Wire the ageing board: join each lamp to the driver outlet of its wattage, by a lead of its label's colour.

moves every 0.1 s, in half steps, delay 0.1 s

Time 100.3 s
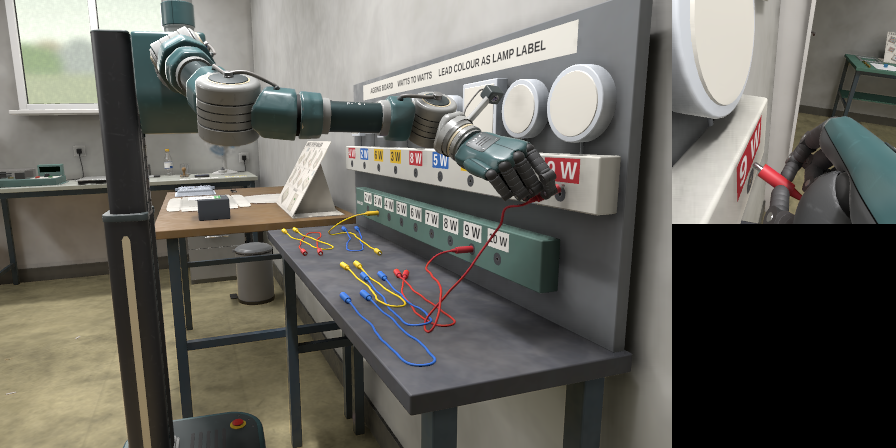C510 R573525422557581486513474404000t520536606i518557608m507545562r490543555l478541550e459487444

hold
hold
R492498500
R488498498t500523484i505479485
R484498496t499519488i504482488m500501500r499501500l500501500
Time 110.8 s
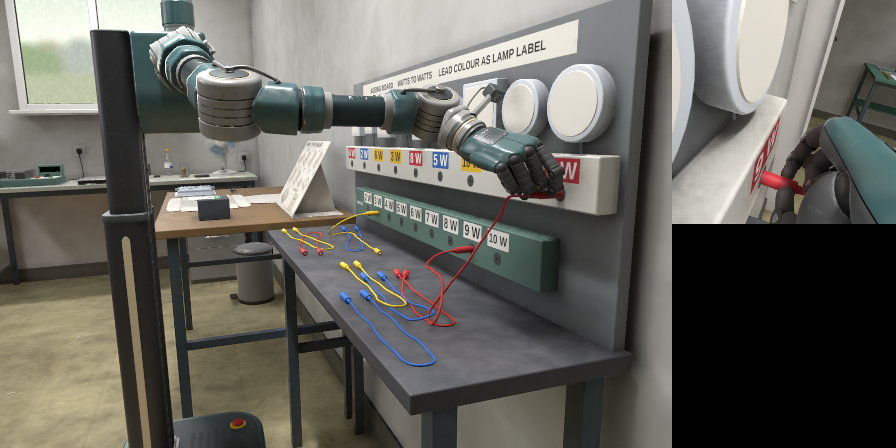C510 R575524424552585490526473407000t516537606i518559610m507546562r490544556l478542551e460485444

Rt500497500
Rt500496500i500500498
Rt500494500i500503498m500499502r500499501l500499501
Rt501494501i500504497m500498506r500499502
Rt501496501m500498507r500498506l500499504
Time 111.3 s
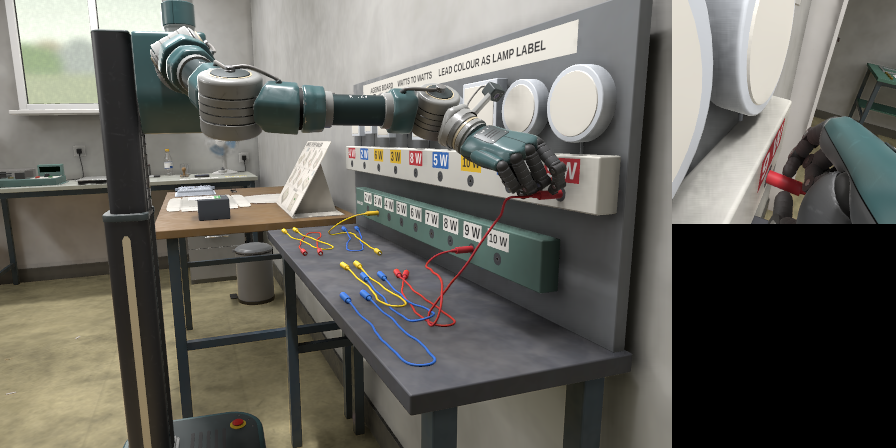C510 R576524426553585491526473407008t516532605i517564609m507545563r490543556l478541551e460485444

Ri500501499m500499507r500499504
Rt501500500i500499500m500500506r500498506l501499506
Rr500499505
R494494502m500500503l501499504
R482480508r500500502
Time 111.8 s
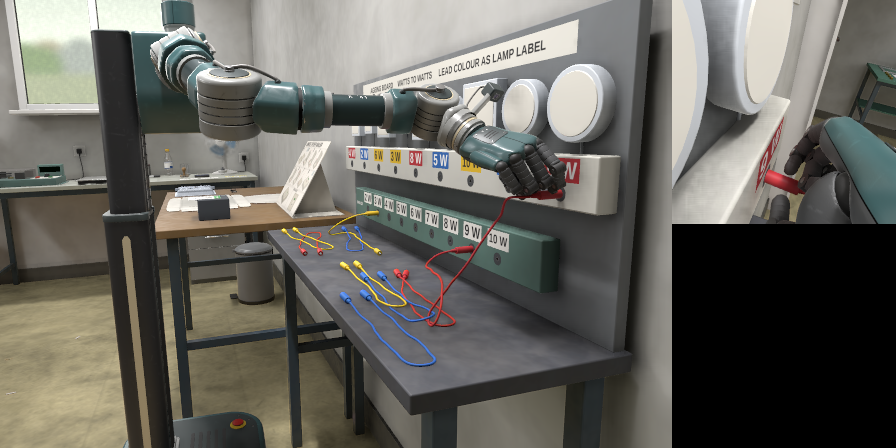C510 R575524425553585491526473407010t517529606i517565608m507543573r490540564l478539558e460485444

R468466518500498500500r500500501
R457466543498496502500
R451476571496494504500
R451490593494490506500e484476486
R452498605494488508500
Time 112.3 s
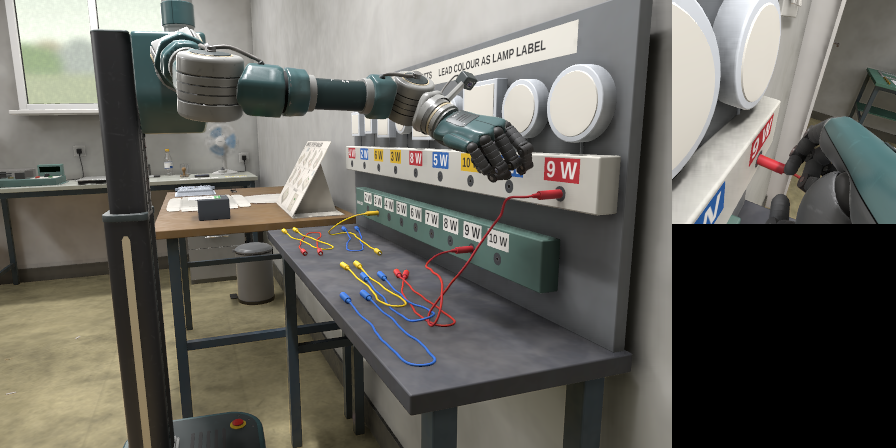C510 R566518436551585491530472409010t517529606i517565608m507543574r490540566l479539559e454479439

R452506611494486508500
R452512613492482510500
R454520613488476514500
R458524611486472516500
R460530611486470516500
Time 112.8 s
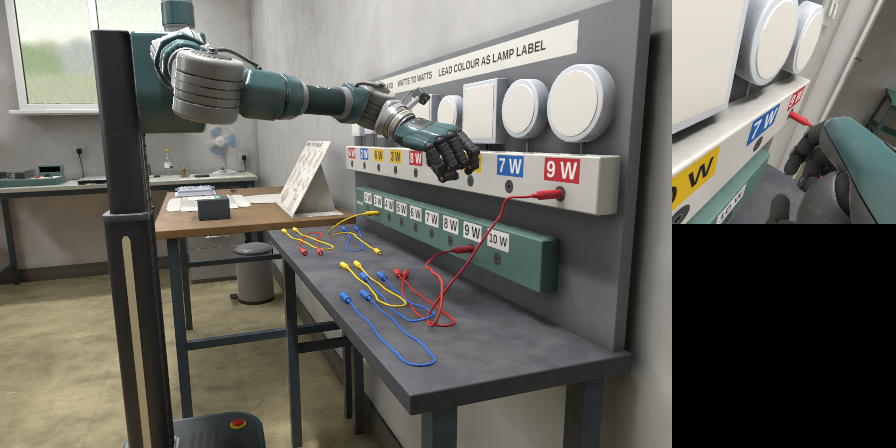C510 R553521465545589491547468418010t517529606i517565608m507543574r490540566l479539559e453479439

R462532611484468516500e518532520
R462536611484466518500
R464536609484466518500
R464538609482466518500
R464538609482464518500
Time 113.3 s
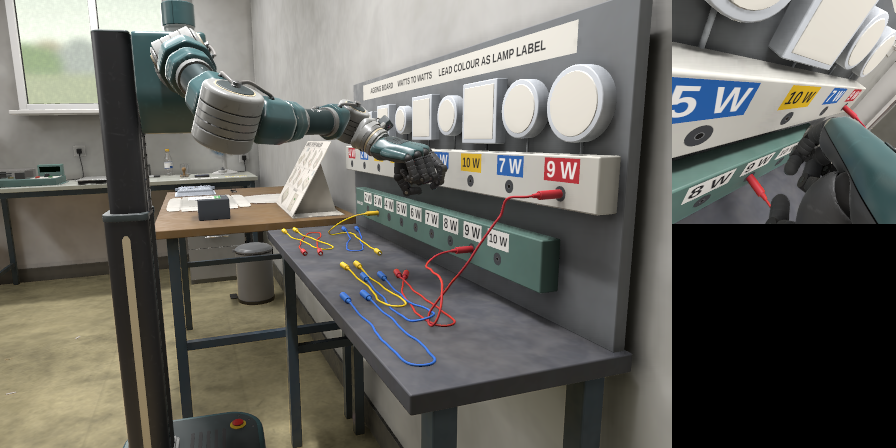C510 R543530494533594489574468441010t517529606i517565608m507543574r490540566l479539559e458490445

R464538611482464520500
R462538611482466520500e535540549
R464538609484466518500
R464538609484466518500
R462538609484466518500
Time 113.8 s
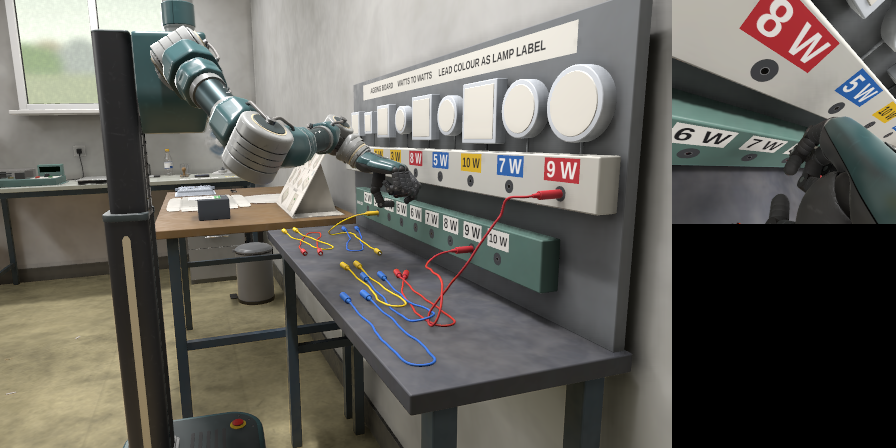C510 R533541522520596482593476474010t517529606i517565608m507543574r490540566l479539559e467503459

R462536609482466518500
R462538611482464518500e535528573
R464540609484464520500e533524576
R465546599484466518500e525522572
R469552584486470516500e515520564
